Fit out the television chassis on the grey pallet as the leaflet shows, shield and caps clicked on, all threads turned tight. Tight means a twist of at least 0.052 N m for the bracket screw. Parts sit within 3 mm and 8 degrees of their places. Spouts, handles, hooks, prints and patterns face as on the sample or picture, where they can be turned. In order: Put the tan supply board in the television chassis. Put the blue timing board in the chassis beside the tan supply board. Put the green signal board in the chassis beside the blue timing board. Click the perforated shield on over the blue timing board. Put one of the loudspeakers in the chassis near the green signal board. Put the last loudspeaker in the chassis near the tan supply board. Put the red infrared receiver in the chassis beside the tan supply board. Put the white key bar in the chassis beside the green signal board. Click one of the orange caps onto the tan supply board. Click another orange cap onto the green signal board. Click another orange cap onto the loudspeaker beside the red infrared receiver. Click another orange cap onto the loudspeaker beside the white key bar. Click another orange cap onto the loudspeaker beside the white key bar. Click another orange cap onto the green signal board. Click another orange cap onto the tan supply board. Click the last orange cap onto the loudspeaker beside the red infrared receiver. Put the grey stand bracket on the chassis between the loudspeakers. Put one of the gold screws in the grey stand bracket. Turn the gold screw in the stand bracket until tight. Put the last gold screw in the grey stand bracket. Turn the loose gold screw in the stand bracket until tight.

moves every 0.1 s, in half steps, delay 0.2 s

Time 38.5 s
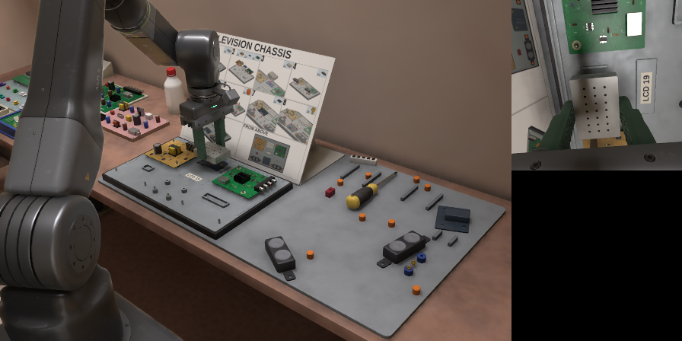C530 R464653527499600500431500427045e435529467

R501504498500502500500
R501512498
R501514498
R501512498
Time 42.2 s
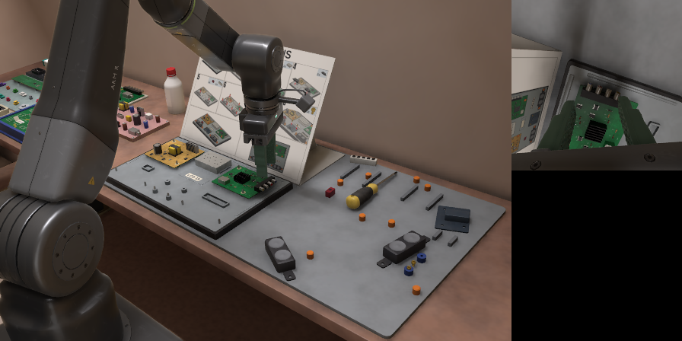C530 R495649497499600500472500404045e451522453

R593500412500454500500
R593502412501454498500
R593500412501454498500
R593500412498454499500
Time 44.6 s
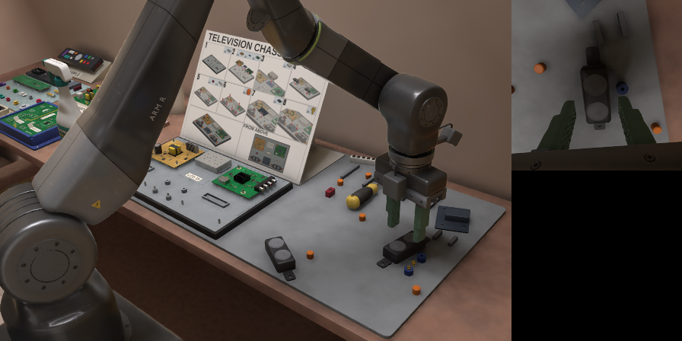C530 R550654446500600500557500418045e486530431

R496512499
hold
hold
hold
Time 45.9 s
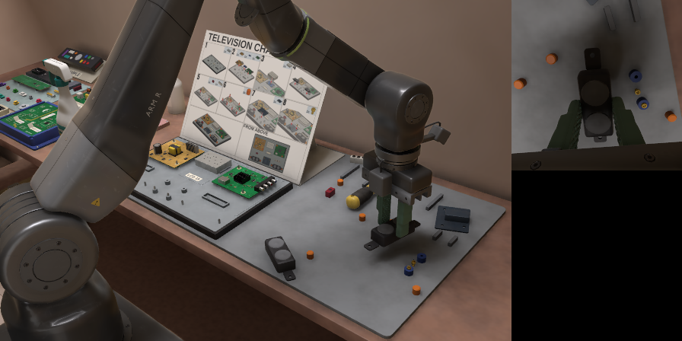C530 R543651449500600500552500414032e481526431

R373494548500560500500
R374496546499560502500
R374496546501560503500
R373496548502560501500
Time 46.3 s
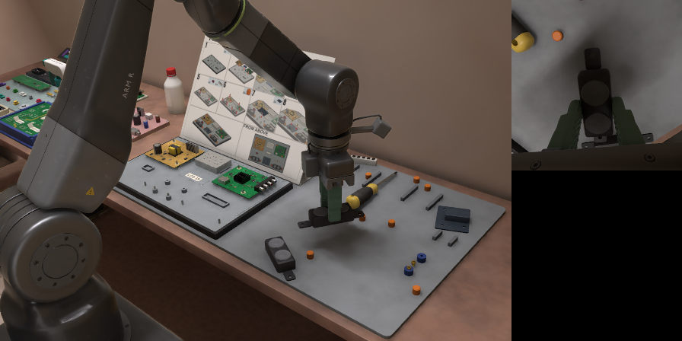C530 R516649459501600499513499401032e464518435

R372496547502560501500
R372496547502560501500
R376496546499558502500
R388498542499550502500
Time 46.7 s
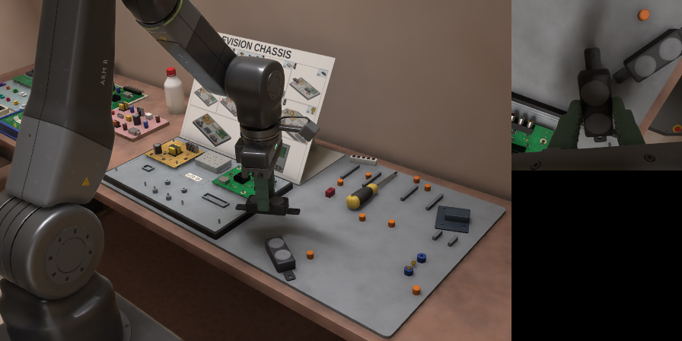C530 R488649470501600500468500405032e448513438

R407502535501542503500
R438510522502526501500
R467514512502510501500
R486510506
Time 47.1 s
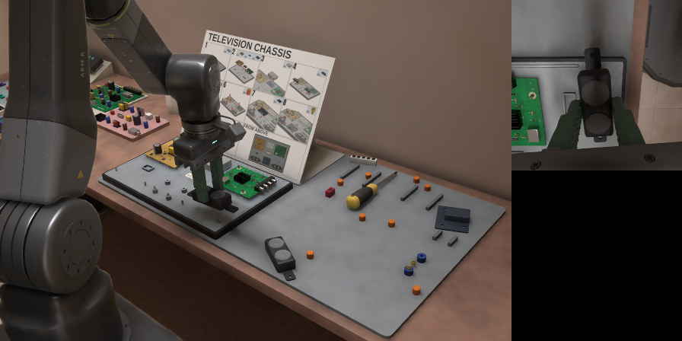C530 R464649479500600499435500424032e435511440

hold
hold
hold
hold
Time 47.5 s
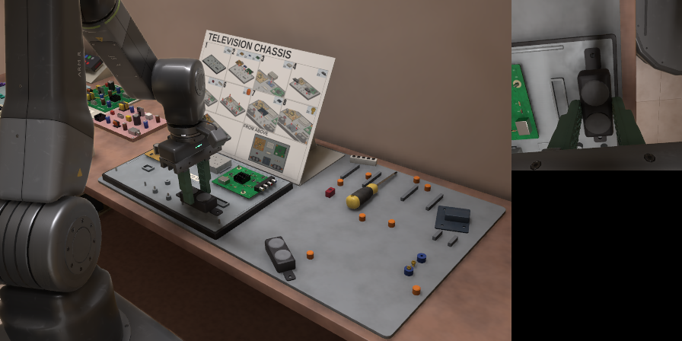C530 R459651481500600500431500427032e433512442

hold
R503500497
hold
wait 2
R498502499
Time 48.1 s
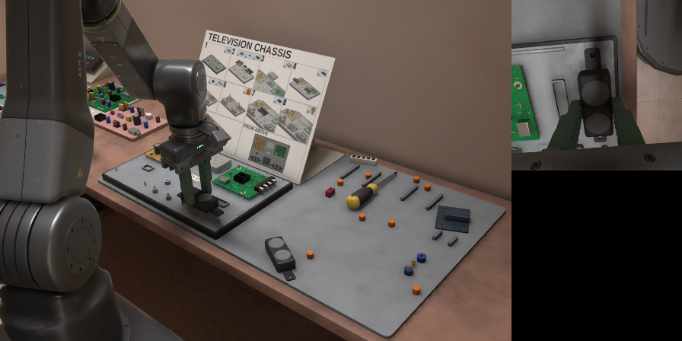C530 R460651481500600500431500427032e433512443

R498506499
R498508499
R498508499500502500500
R499510497
R501510498
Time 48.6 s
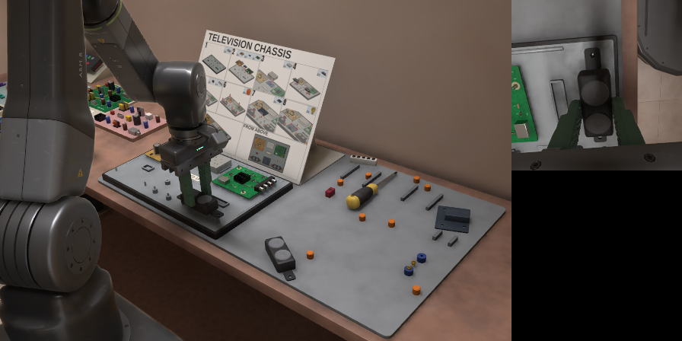C530 R460652481500600500431500427032e433513444

R500508500
R500508500
R501510498
R501508498
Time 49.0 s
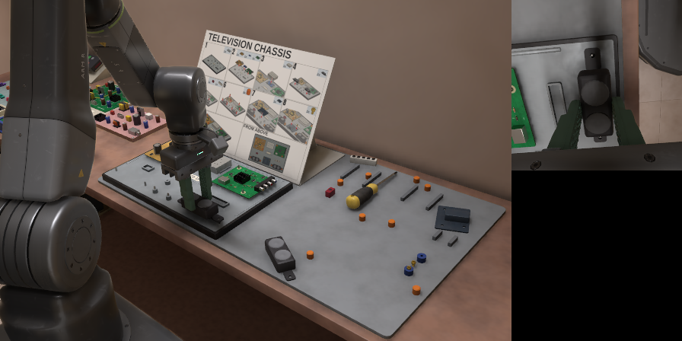C530 R459655481500600500431500428032e434514446

R499504497
hold
hold
hold
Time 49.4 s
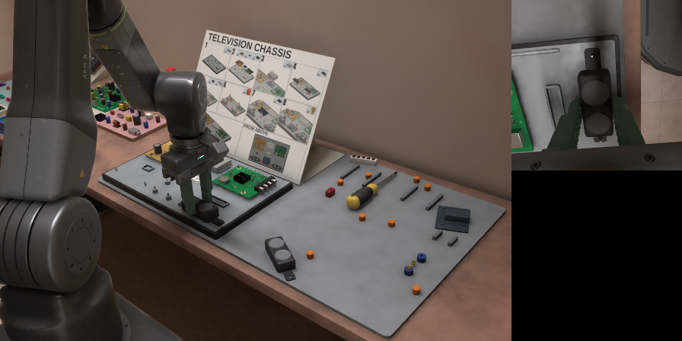C530 R459656481500600500431500428032e434515448

R500500500500500500510
R500500500500500500507
hold
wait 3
R499490497
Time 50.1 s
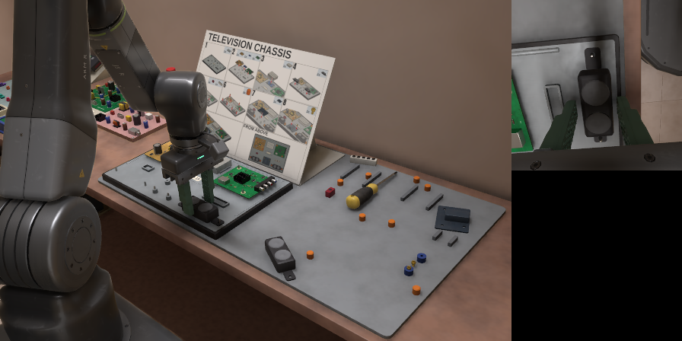C530 R459657481500600500431500428039e434515448

R501472496
R510460488500502500500
R531460470500508500500
R557470447500518500506
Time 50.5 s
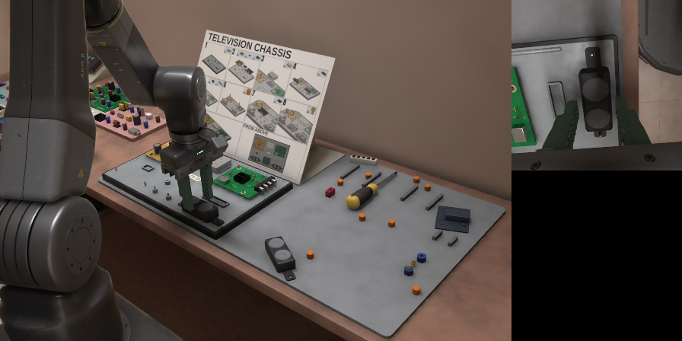C530 R459654481500600500431500428039e434514445

R580486427500532500500
R593500414500540500500
R596506409498546499500
R593510414498544499500
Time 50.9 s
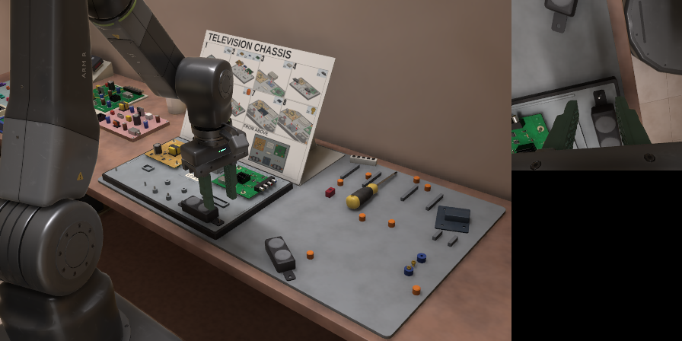C530 R474648468500600500419500441040e438510435

R583512426499538497500
R563514440499528497500
R537518462500514500500
R519516481500506500500
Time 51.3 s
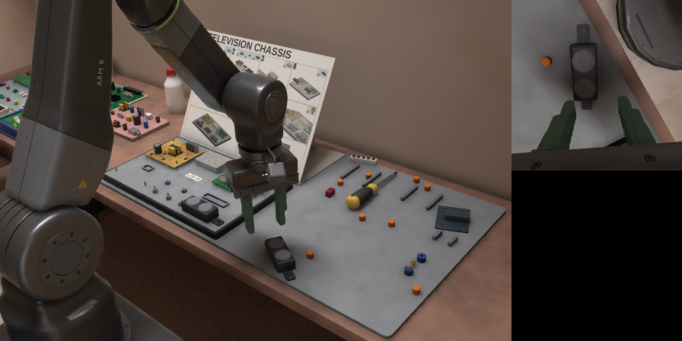C530 R491650452499600500406500466045e451511430

R506508494499502497500
hold
hold
hold
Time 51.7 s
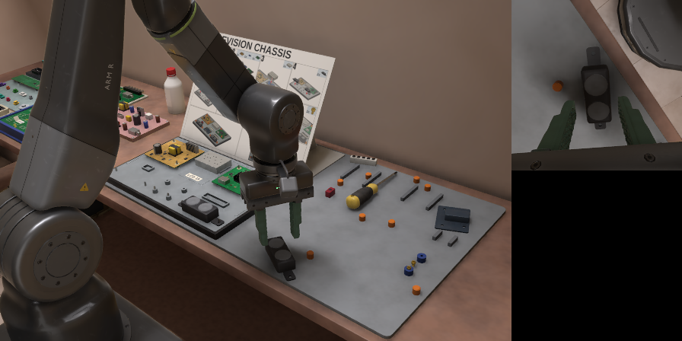C530 R496653447500600500404500473045e456513430

hold
R498512499
R497524501
R497532501
R498534499
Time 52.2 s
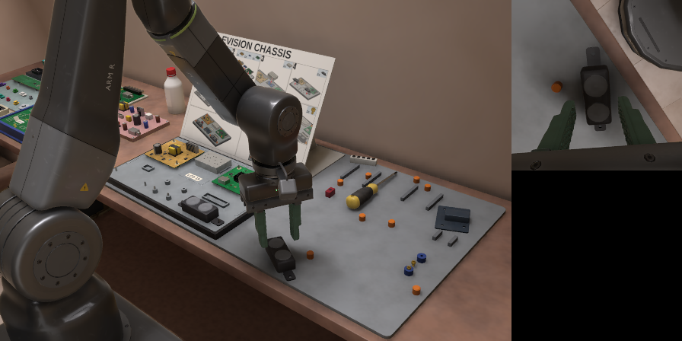C530 R496655447500600500404500473045e457513431

R500528500
R500518500500500500482
hold
R499500497
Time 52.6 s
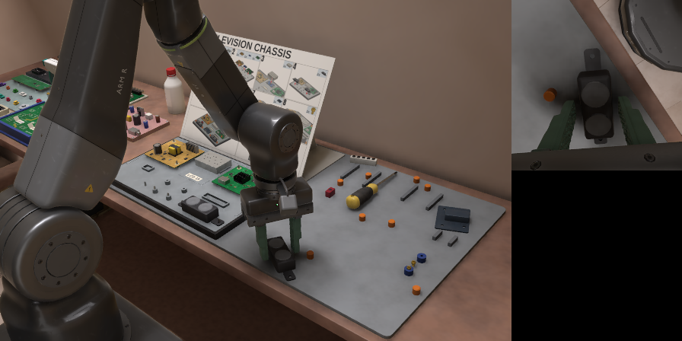C530 R496661447500600500404500473045e462517436

hold
hold
hold
R500496500
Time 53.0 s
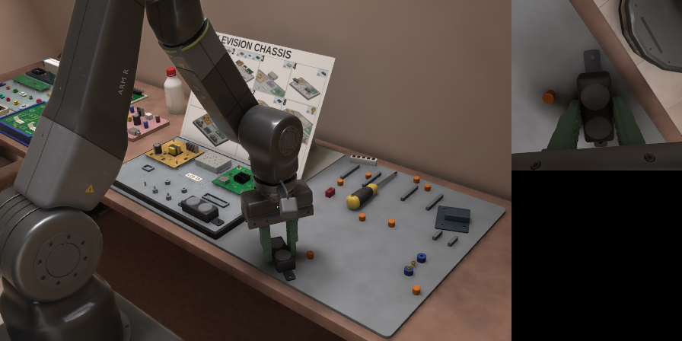C530 R496662447500600500404500473033e462518436

R500480500500500500494
R495462503
R480450517500498500500
R460446533500496500500
R435460559500490500500
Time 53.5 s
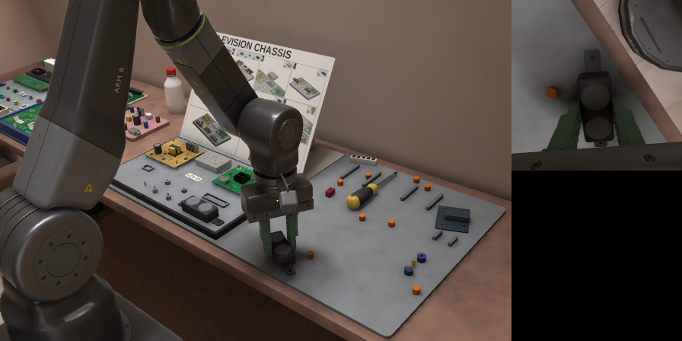C530 R496658447500600500404500473032e459515434

R414478578500484500500
R405492587502482501500
R402498590502480501500
R402500590501480503500
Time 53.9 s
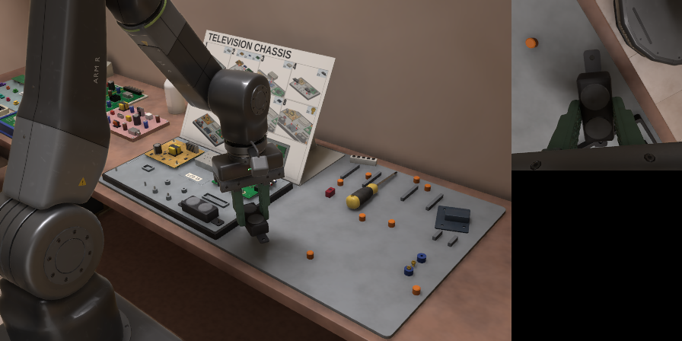C530 R486650457500600499405500467032e445510433

R402500590501480503500
R404498591502478501500
R402498590500478500500
R402500590499480502500
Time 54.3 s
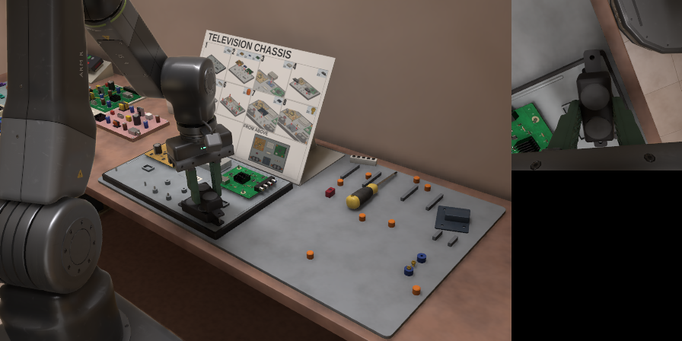C530 R462649479500600500412500452032e433511441

R404500591501480503500
R404500589501480503500
R405500587502480501500
R416502578502482501500
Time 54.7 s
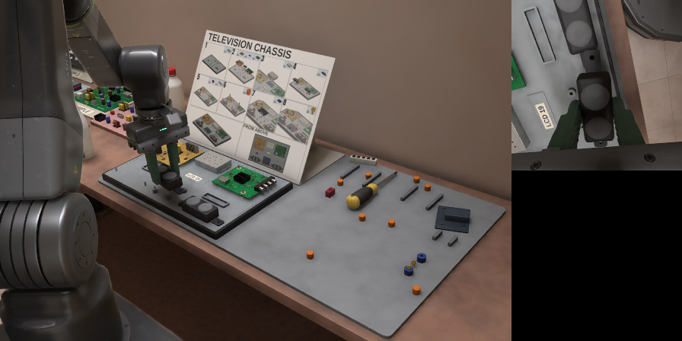C530 R440649499500600499421500439032e422515449

R431506564501486503500
R458514541501490503500
R479520519
R494514506500500500500
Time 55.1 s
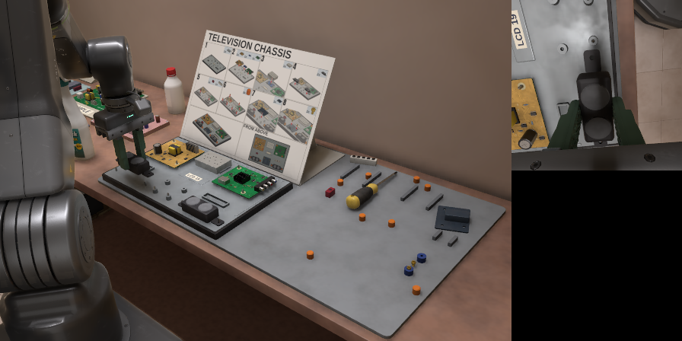C530 R423649515500600500429500429032e413520457

hold
hold
hold
hold
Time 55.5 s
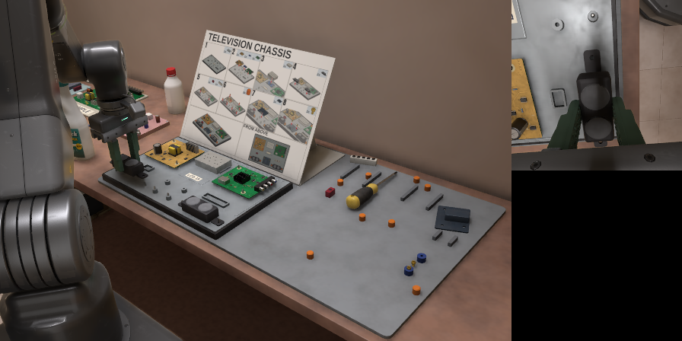C530 R419653520500600500431500428032e411523461

hold
R501504498
R501508498
R501510496
R501508496
R501508498
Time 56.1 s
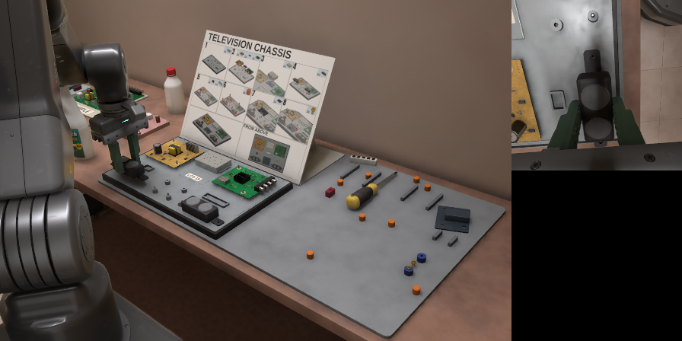C530 R419654519500600500431500428032e411524461

R500508500
R500508500
R501508498
R501508498
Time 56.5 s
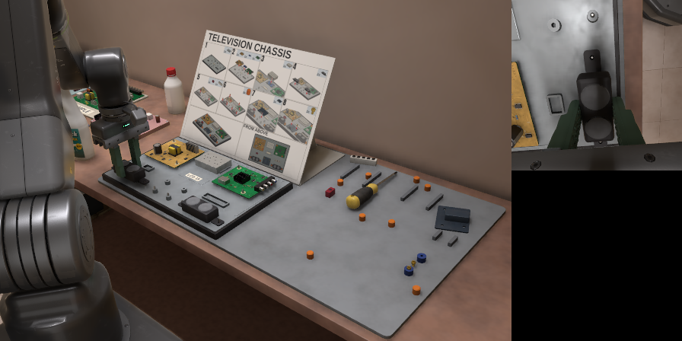C530 R419656519500600500431500428032e411525463

R501506498
hold
hold
R501500498500502500510
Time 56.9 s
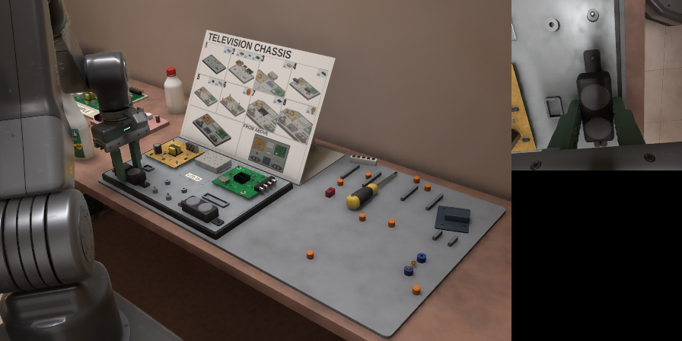C530 R419658519500600500431500428032e411526464

R501500498500502500507
hold
hold
hold
hold
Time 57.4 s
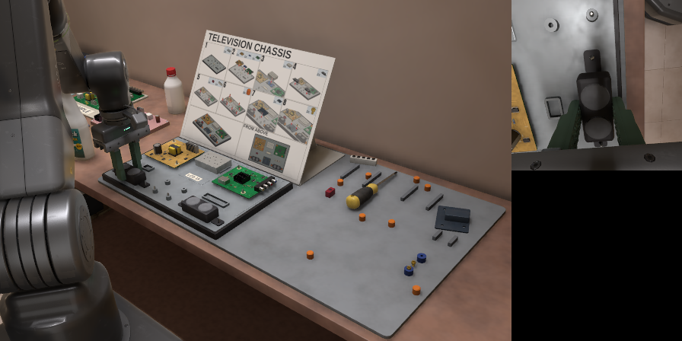C530 R419658519500600500430500428032e411526464

R501488498
R501470498
R513454494500496500500
R535448488500492500500
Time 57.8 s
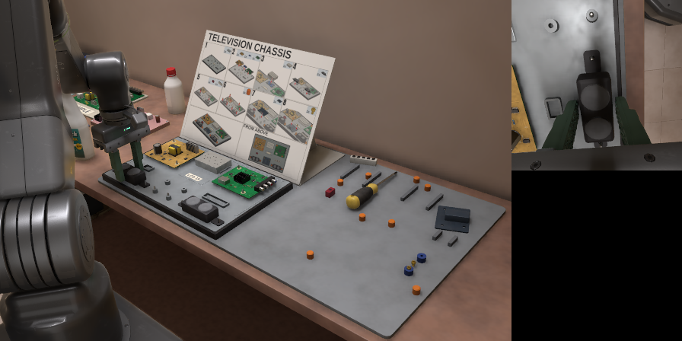C530 R419658519500600500430500428039e411525464

R569456480499480497484
R603476472496462494500
R624494466495448490500
R630502466495442488500
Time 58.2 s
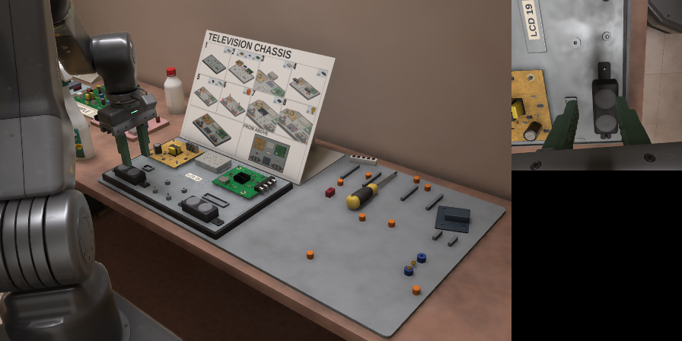C530 R427648517501600499437500423039e415520457

R632504467495438488500
R633506465496438486500
R633506465498438487500
R632506467500438487500
